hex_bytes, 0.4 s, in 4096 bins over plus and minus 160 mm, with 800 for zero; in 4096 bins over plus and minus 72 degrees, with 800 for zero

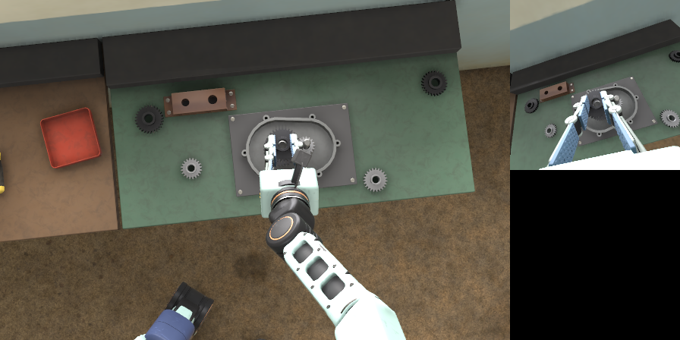R 43 1277 150, -3 79 62, 100 0 5, 27. Camera 1427, -1 100 8, 100 1 0

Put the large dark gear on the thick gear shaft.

7768098B1800800800FFF
